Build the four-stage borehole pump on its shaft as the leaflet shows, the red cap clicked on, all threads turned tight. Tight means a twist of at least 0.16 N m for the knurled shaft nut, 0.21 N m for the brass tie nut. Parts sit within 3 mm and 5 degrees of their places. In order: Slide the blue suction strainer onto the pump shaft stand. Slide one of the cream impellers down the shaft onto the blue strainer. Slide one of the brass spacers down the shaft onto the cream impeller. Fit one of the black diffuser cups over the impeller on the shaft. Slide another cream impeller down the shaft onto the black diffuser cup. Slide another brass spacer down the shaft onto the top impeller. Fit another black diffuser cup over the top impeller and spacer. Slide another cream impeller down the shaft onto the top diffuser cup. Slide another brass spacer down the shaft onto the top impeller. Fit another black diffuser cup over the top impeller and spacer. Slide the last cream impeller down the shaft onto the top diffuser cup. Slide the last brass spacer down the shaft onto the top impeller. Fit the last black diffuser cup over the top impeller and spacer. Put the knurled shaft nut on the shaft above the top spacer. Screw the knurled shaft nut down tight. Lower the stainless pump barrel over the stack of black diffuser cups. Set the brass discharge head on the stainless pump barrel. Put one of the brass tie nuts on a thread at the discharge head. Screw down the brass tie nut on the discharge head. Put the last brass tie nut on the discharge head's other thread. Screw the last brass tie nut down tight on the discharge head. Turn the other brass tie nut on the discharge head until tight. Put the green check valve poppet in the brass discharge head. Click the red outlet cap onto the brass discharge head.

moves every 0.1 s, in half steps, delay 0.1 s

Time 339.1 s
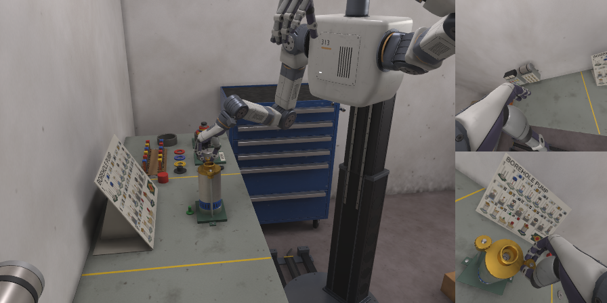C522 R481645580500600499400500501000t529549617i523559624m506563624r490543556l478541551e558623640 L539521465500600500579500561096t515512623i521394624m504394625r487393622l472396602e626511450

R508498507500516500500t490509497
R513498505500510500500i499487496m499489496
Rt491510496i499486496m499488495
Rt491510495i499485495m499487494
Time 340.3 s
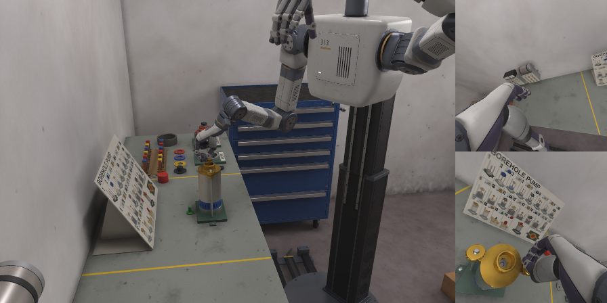C522 R480644580499600499401499511008t529546618i523568625m506569625r490540562l479539557e558624637 L538521465500600500579500561096t515512623i521394624m504394625r487393622l472396602e626511450

Rt482459504m500501500r500500502
Rt489489500r500500502
Rt498507500r500500502l500500501
Rt502513501r500500502
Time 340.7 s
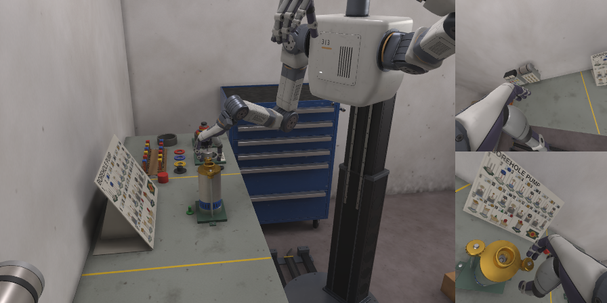C522 R482645582500600499401500511050t511508624i523573625m506573625r490540564l479539559e559624638 L539521467500600500579500561096t515512623i521394624m504394625r487393622l472396602e626511451

Rt504510500
hold
hold
R499500502500480500500t500499500
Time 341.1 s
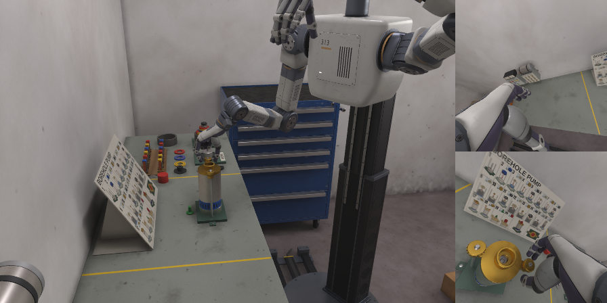C522 R482645581500600500401500511037t515520624i523573625m506573625r490540566l479539560e559624638 L539521466500600500579500561096t515512623i521394624m504394625r487393622l472396602e626511450

R499500502500456500500t500504499i500497499m500497499l500500499
R499500502500432500500t500502500i500499500m500499500l501500500
R499500502500418500500t500506499i500497499m500497499l500500499e457452605
R500500500500424500500t500499500i500501500m500501500l501500500
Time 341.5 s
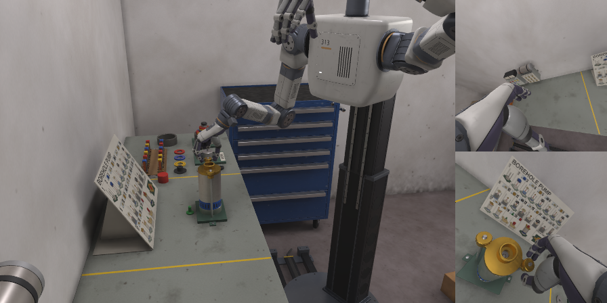C522 R482645581500600500403500477034t515523624i523571625m506571625r490540566l479539559e554618653 L539521466500600500579500561096t515512623i521394624m504394625r487393622l472396602e626511450

R499500502498440499500t500499500m500500501
R500500500498466499500t500498501i500501501m500501501l500500501
hold
hold
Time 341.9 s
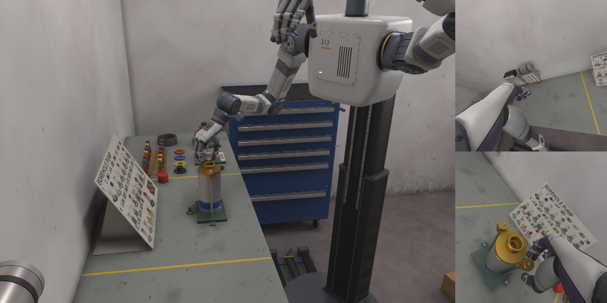C522 R482645582500600500417500444034t515522624i523572625m506571626r490540566l479539560e548612662 L539521466500600500579500561096t515512623i521394624m504394625r487393622l472396602e626511450

hold
hold
hold
hold
